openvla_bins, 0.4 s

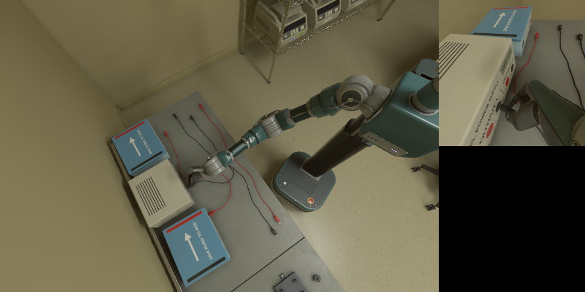R -143 190 1045, -29 83 47, -50 -55 67, 1, tips 14 36 123, 16 59 124, 7 45 63, -10 43 56, -22 41 51. Base. Camera 1077, -5 -38 -92

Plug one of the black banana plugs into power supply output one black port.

127 129 127 177 99 139 1 128 128 128 128 128 128 128 128 128 128 128 128 128 128 128 128 128 128
